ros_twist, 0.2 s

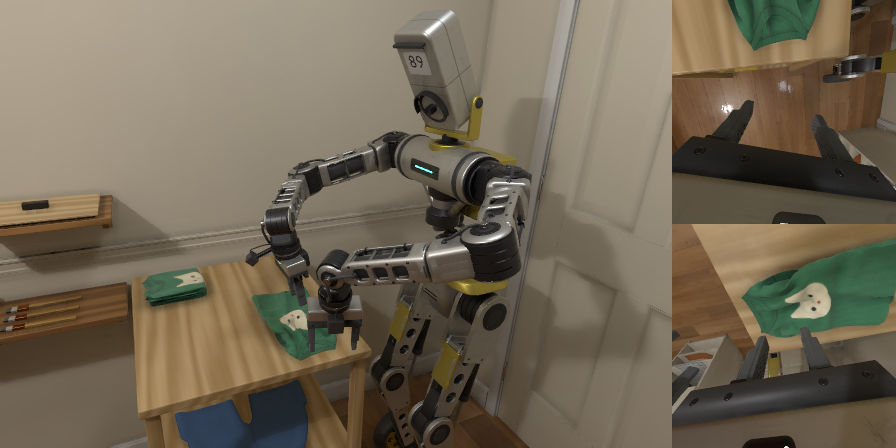R 452 -8 916, -21 0 -98, 0 -100 0, 44. L 439 172 888, -8 -19 -98, -94 34 1, 80. Base. Camera 796 910 1488, -41 -84 -36, -90 43 2

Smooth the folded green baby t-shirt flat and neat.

right_twist: {linear: {x: 0.000, y: 0.000, z: 0.000}, angular: {x: 0.00, y: 0.00, z: 0.00}}
right_gripper: {position: 0.044}
left_twist: {linear: {x: -0.003, y: 0.002, z: 0.000}, angular: {x: 0.00, y: 0.00, z: 0.00}}
left_gripper: {position: 0.080}
cmd_vel: {linear: {x: 0.000, y: 0.000}, angular: {z: -0.21}}
